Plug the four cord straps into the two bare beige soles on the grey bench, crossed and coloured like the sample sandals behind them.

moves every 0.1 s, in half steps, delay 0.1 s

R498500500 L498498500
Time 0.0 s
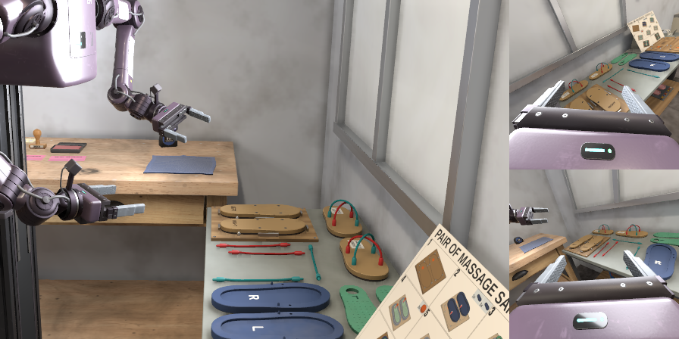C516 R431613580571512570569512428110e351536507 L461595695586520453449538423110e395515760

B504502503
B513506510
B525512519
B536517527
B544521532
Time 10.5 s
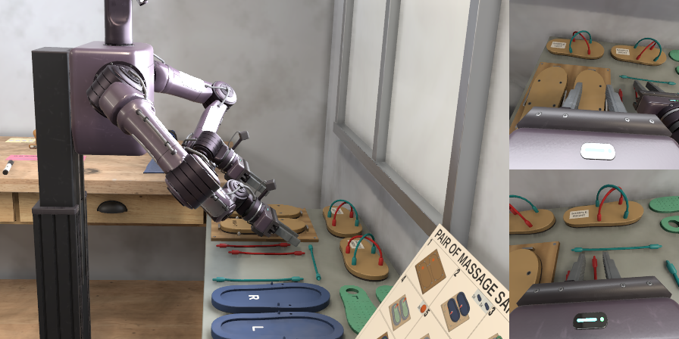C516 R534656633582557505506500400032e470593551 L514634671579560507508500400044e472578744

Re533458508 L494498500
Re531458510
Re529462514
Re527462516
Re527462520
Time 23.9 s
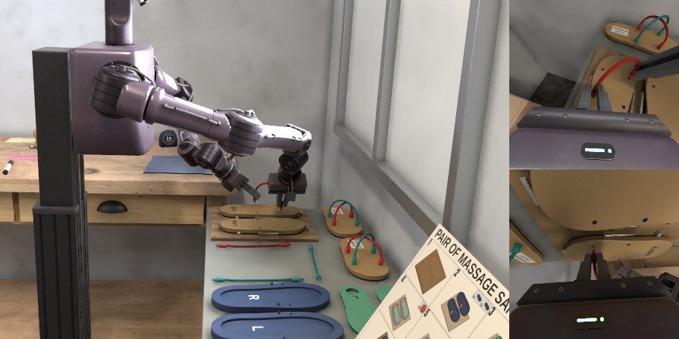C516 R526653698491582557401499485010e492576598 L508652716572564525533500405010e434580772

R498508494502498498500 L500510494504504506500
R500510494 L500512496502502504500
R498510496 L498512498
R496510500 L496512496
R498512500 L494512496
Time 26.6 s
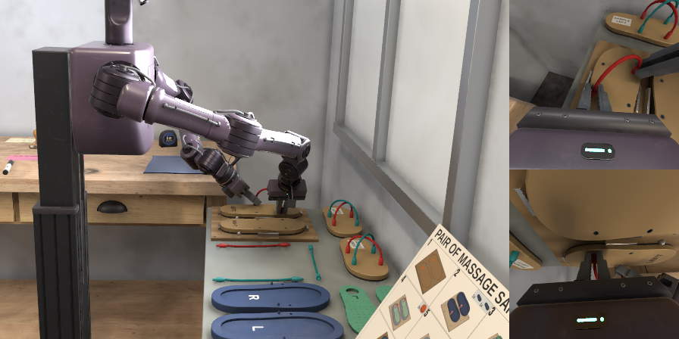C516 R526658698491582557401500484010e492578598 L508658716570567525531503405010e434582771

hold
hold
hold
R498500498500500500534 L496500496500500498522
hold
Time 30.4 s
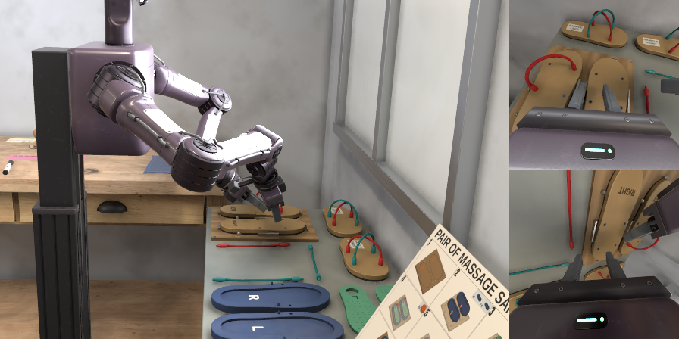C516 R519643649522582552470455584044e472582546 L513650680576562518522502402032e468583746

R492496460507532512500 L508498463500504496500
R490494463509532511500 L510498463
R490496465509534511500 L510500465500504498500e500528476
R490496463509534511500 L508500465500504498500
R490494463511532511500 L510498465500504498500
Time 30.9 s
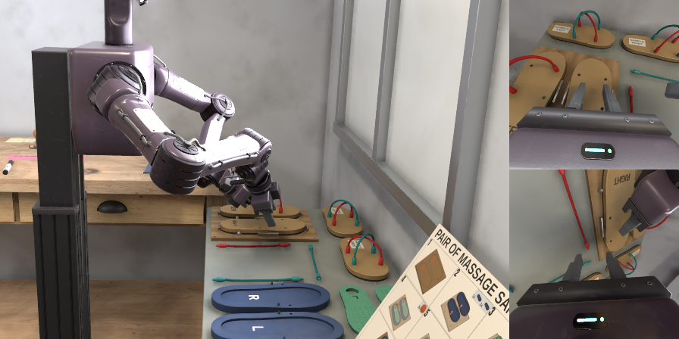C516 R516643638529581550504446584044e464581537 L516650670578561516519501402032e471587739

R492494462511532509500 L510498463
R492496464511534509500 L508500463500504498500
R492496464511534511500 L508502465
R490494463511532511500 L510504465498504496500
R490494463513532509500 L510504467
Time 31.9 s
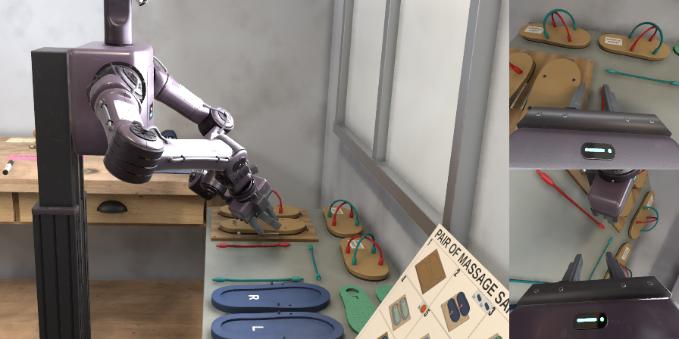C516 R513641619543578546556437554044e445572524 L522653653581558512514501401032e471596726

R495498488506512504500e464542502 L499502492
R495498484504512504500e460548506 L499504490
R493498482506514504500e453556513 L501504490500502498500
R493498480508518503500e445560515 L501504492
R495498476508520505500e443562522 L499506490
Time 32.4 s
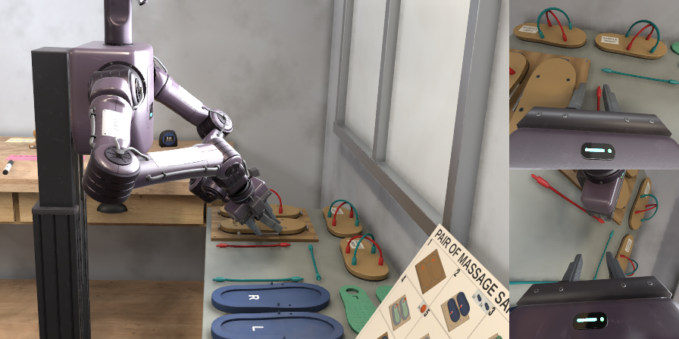C516 R512640615546577545565436542044e434583525 L523654650581557511513501401032e470598724

R494496472510524507500e434574536 L501506490
R492498466514530507500e421588555 L501506490498502498500
R492498464514530507500e420590569 L501506490
R492498464514530507500e435580580 L501504492
R495500478510520505500e462552559 L500502496
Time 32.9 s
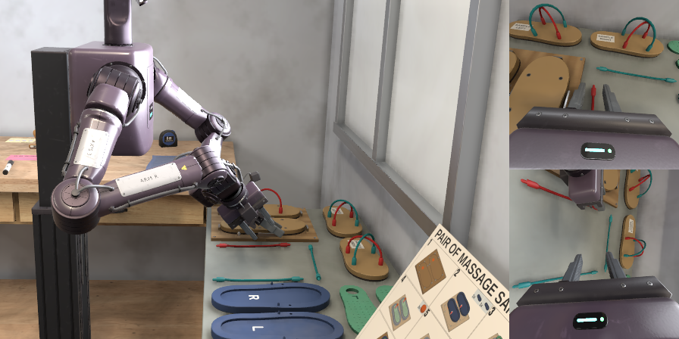C516 R510640606552574543577438516044e414603536 L524656647582557510512500401032e469601722

R498500494e489520523
R500498500
hold
hold
hold
L498498502
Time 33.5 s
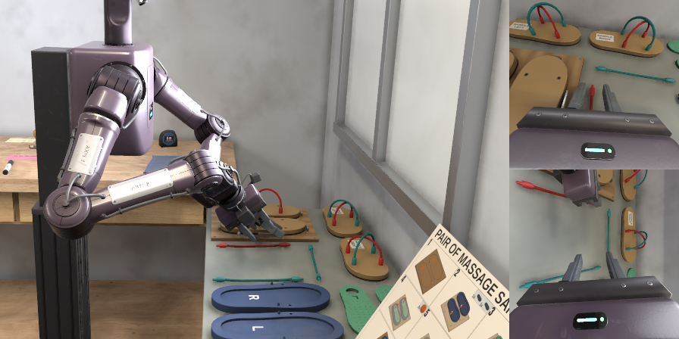C516 R510640604553574542579439509044e408610544 L524656646582557510512500401032e469601721

R498498506 L498498506
Re506508508 L498498506
hold
hold
hold
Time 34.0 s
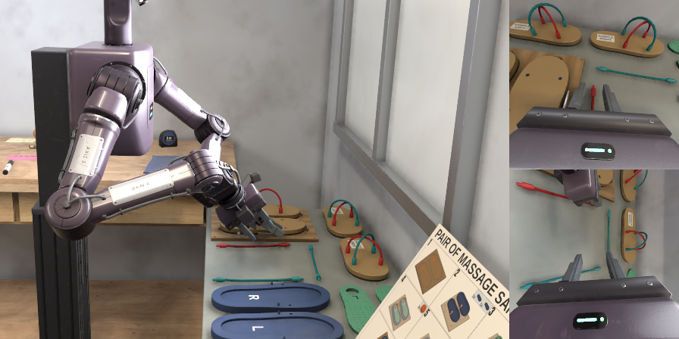C516 R510640604553574542579439509044e408611545 L524656647582557510512500401032e469601721

hold
Le509486509
Le515476515
R498498502 Le511478515
Le507484514
Le507486510
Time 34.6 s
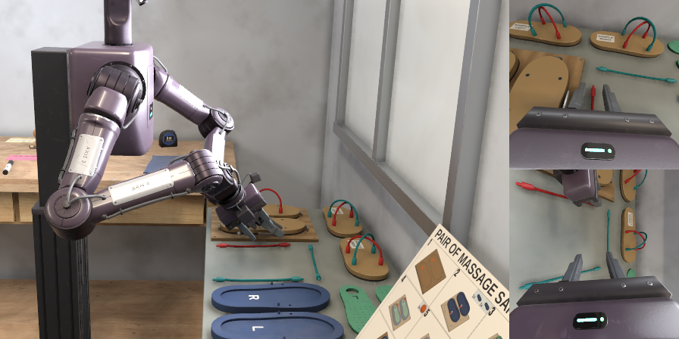C516 R510640604553574542578439509044e408611545 L524656647582557510512500401032e471597724

hold
Le504492506
hold
Le506490502
hold
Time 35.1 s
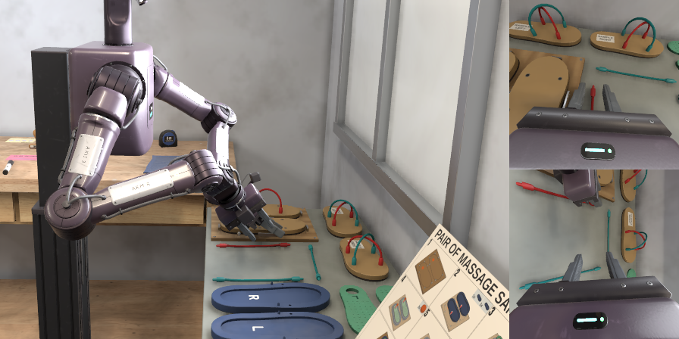C516 R510640604553574542579439509044e408611545 L524656647582557510512500401032e473593725

Le506494494
hold
Le507494488
Le509492481
Le509492479
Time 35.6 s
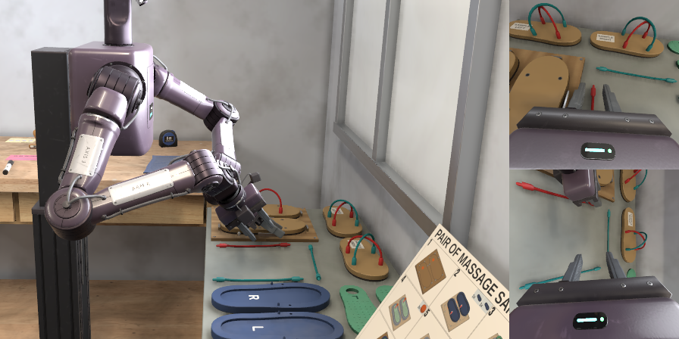C516 R510640604553574542578439509044e408611545 L524656647582556509512499401032e475591724

Le509494477
Le510492473
Le512488471
Le514484467
Le514480465
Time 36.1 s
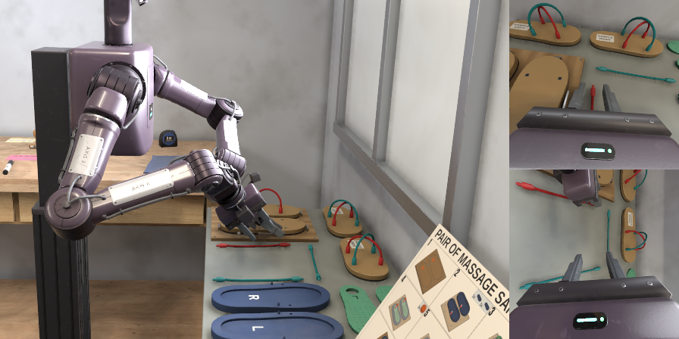C516 R510640604553574542578439509044e408611545 L524656647582557509512499401032e478588717

Le510484471
hold
hold
hold
L504512504502500500500
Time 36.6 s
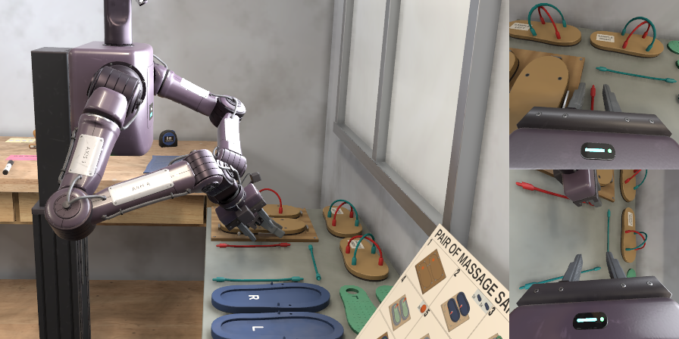C516 R510640604553574542579439509044e408611545 L524656647582557510512500401032e481585712

L508524503
L508526503
L504524504500498500500
L500520502
L498514502
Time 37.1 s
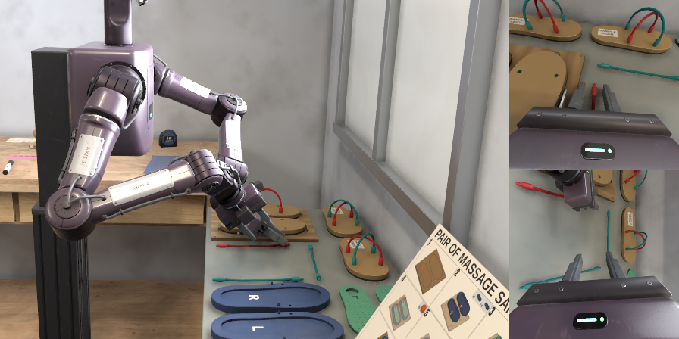C516 R510640604553574542579439509044e408611545 L527663647582557511513501401032e482583709

L498508502
L498504502
hold
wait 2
L498498500500500500468
hold
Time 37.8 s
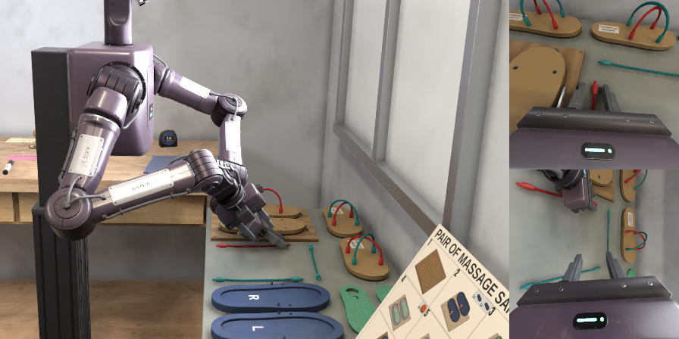C516 R510640604553574542578439509044e408611545 L527665647582557511513501401032e482583708

hold
hold
hold
hold
hold
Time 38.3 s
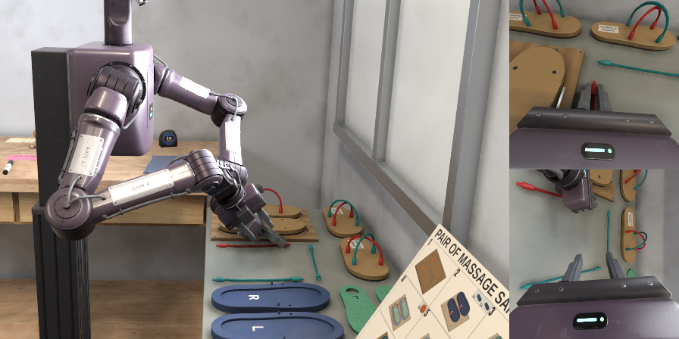C516 R510640604553574542578439509044e408611545 L527665647582557511513501401011e482583708

hold
L498488502498500506500
L498468502497500514500
L498450502495498522500
L500440502496496528500
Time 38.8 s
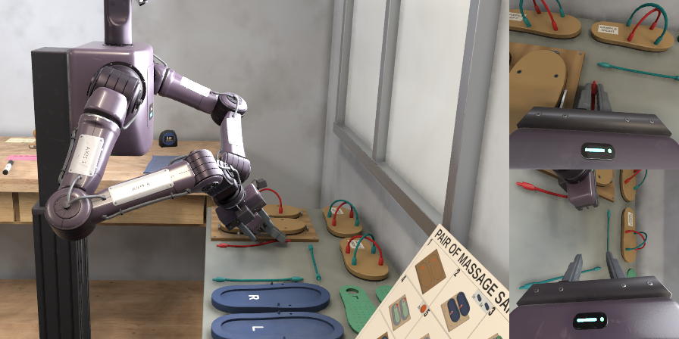C516 R510640604553574542578439509044e408611545 L527660647577563510513500401010e482582711

R504500506504508502500e502526534 L502438502496494532500e500496504
R517502513510522505500e504566592 L500440502494492532500e525440482
R527506522516528507500e510576626 L498446504494488530500e534396474
R530506530518530507500e513558619 L494452506496486530500e527394476
R524506533518530507500e506536594 L492456504494486530500e515416483
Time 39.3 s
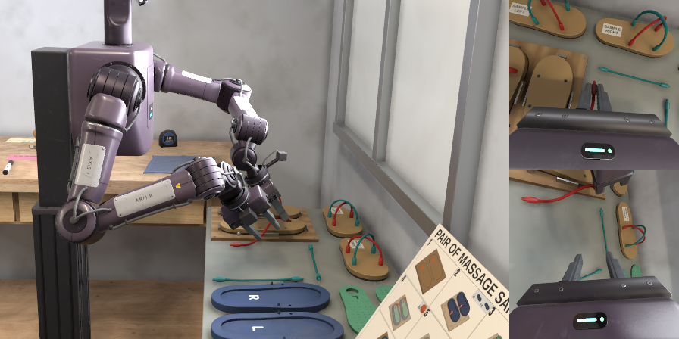C516 R514641608557572540581442490044e409622562 L527645647554583511521500402010e485572711

R514506533518530507500e489520577 L488460501494484528500e507436488
R504506536520530507500e472512592 L484466499492482529500e503448488
R497506540520530505500e457504613 L482472497492482527500e501458492
R491506545520530505500e447492612 L480478495490482525500e499468492
R485506545520530507500e441480578 L478482495490480525500e500476494
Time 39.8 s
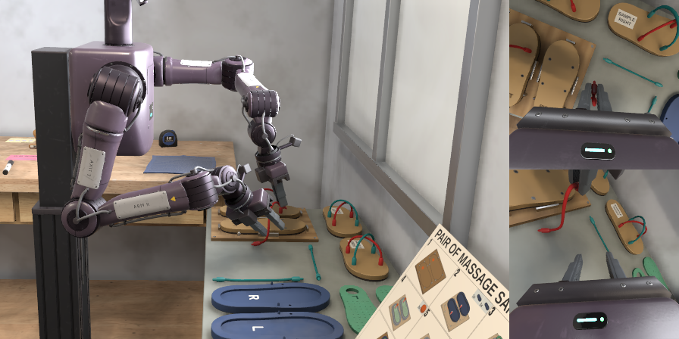C516 R517643618563569537577453457044e403627589 L523635647528595511536500407010e487554708

R481506543520528505500 L478484493490478525500e500484494
R479508543522528505500 L475488492487478523500e500486498
R479510541522530505500e448476507 L473492490487478521500e498484506
R476512540522530505500e456482505 L474494494487476519500e499486508
R472516534524528504500e462482498 L480496497491482515500e499494508
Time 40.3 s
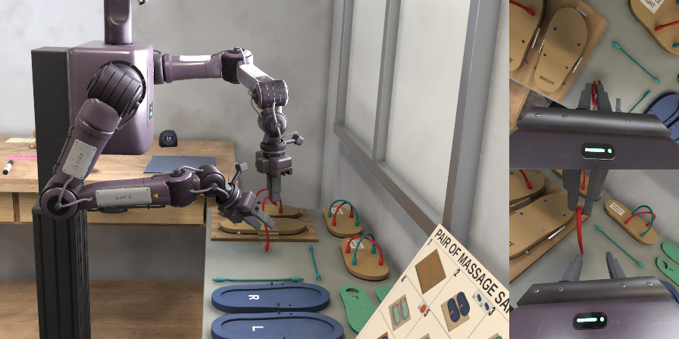C516 R512646630568565533563469429044e386620600 L517632645505600503555500417010e487548708

R468516528524528502500e464478494 L490496499494492506500e500498504
R459518519522528503500e456470503 L496500498498498502500
R448520503522526503500e444458509
R445520493524526502500e444452509
R451520491524524502500 L498498502
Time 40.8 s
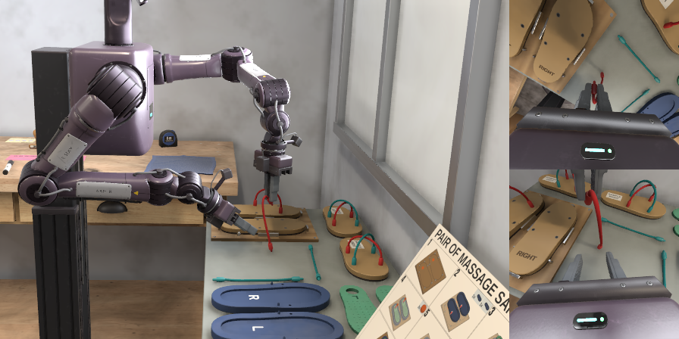C516 R501652635574561528543490410044e373612601 L515632644500600500560500420010e487547709

R466516494518516503500
R486508497
R496502498500502500500
hold
R498498500500500500500
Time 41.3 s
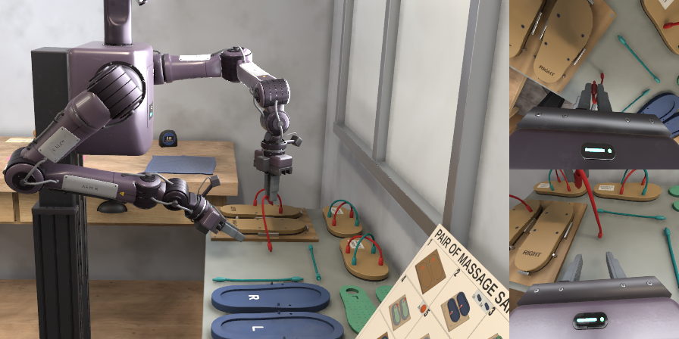C516 R495654633576559527533500406044e366605602 L516632644500600500560500420010e487547709

hold
hold
hold
hold
R500502500 L498500500
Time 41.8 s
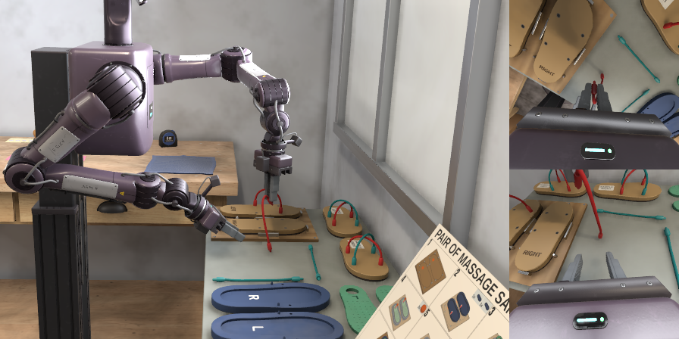C516 R495654633576559527533500406044e366605602 L515632644500600500560500420010e487547709

hold
L498500500
hold
hold
R524506502e526528496 L508498499
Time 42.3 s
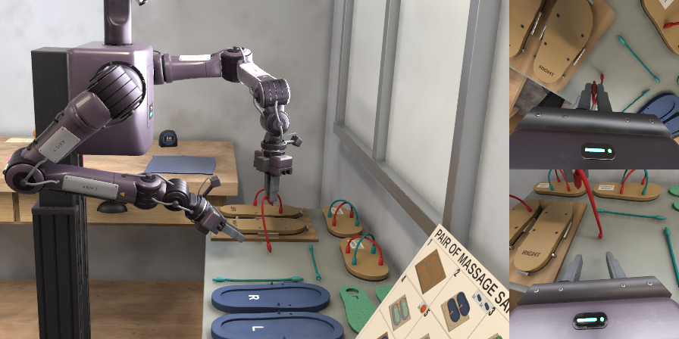C516 R495655633576559527533500406044e366605602 L516632644500600500560500420010e487547709

R550512505e552552493 L518498497e499488486
R568518506e569560490 L524498497e499482482
R573520507e574556495 L524496497e499484482
R561516508e564544494 L520498499e499488484
R543512509e550530495 L520496499e499490482
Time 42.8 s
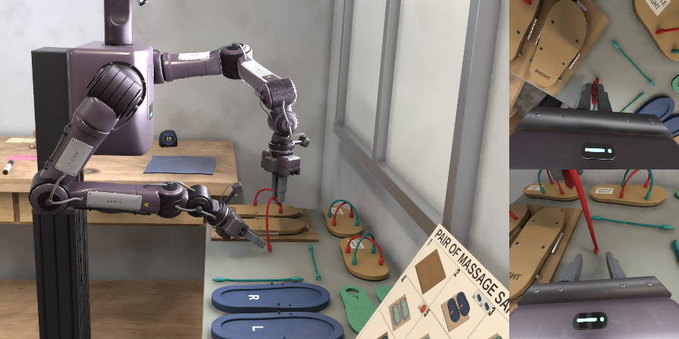C516 R511659635576559527533500406044e380617600 L521632643500600500560500420010e487544706

R531510510 L520496499e499492480
R525508508 L518498499e499494480
R514504505 L512498499e497492488
Le500500494
hold
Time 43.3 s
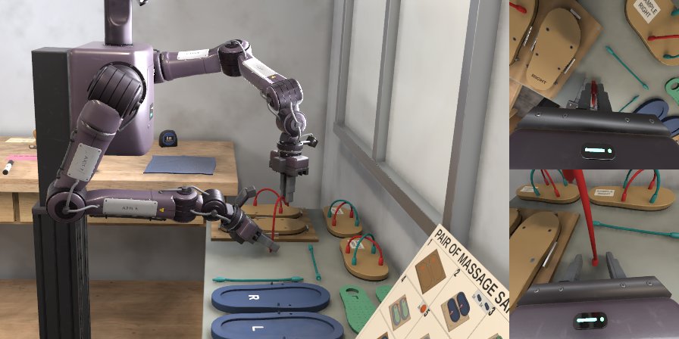C516 R519662637576559527533500406044e389622600 L526632643500600500560500420010e486541702

hold
R498500502
hold
R498498500500500500460
R498498500500500500460
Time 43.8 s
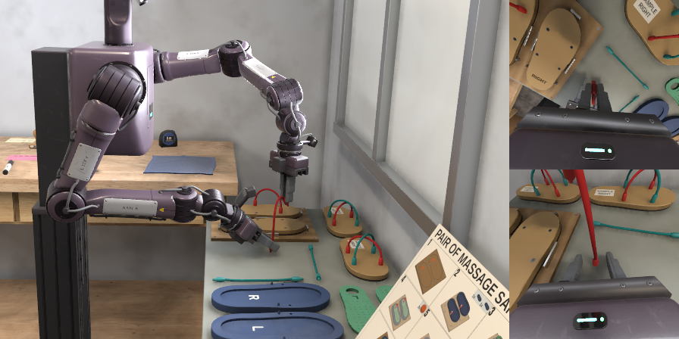C516 R519662637576559527533500406044e389622600 L526632643500600500560500420010e486542702

R498498500500500500460
hold
hold
R498500500500500500468
hold
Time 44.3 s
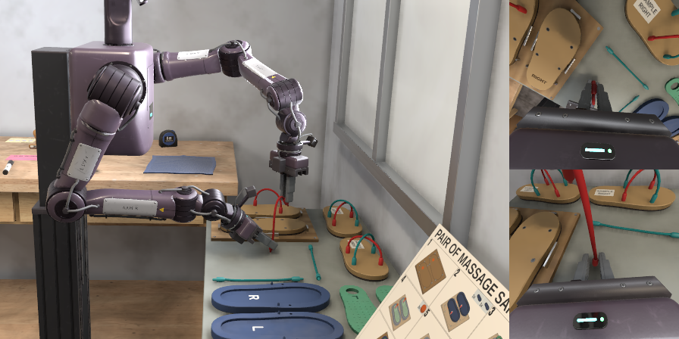C516 R519662637576559527533500406012e389622600 L526632643500600500560500420010e486542702

hold
R498490504500500498500 L500498506496494500500
R497474508 L505500516488482501500e500500538
R495460512 L508502526482474501500e500504560
R493458514 L508500532480472501500
